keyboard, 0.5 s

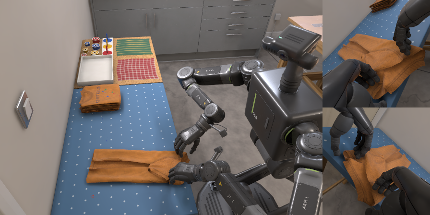R 130 893 706, -14 98 -12, -90 -17 -41, 39, tips 15 20 124, 21 74 126, 4 74 125, -13 75 121, -28 76 109. L 106 892 573, -4 99 13, 89 10 -44, 40, tips 14 -20 124, 21 -74 125, 4 -75 125, -12 -75 122, -28 -76 110. Base. Camera 1714, 1 66 75, 100 -2 0

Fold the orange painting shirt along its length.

R> f6 L> f5 x1
